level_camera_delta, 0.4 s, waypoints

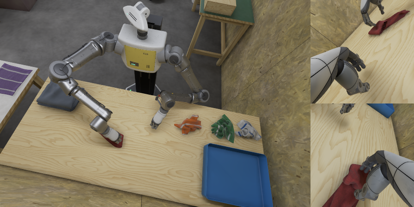R -220 1075 237, -23 97 13, 83 26 -48, 60, tips 12 13 134, 25 89 136, 6 89 136, -11 89 131. L 83 1075 341, 0 100 0, 54 0 84, 43, tips 14 -21 134, 25 -80 135, 6 -81 135, -11 -81 131. Base. Camera 1150, 7 90 42, 100 -8 0

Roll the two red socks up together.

R520505495502492503489t501505501i500495500m500495500r500495500 L501500500500500499500t500500500i500500500m500500500r500500500 B500500500
